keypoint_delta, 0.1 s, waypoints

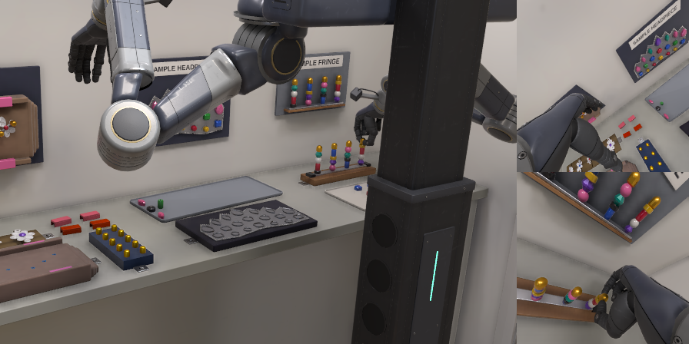R 321 533 1918, -2 100 4, -31 -4 95, 3, tips 17 33 106, 18 59 108, 6 44 64, -10 41 57, -22 41 52. L -284 284 1378, 0 100 0, 57 0 -82, 96, tips 15 12 123, 21 -106 124, 4 -106 125, -13 -107 122, -28 -104 102. Base. Camera 1434, 2 31 95, 100 -6 0

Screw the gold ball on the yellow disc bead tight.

R496500498496499506522499497t500502499i500498499m500501499r500500500l500500500 L500500500499500499499500499 B500500500
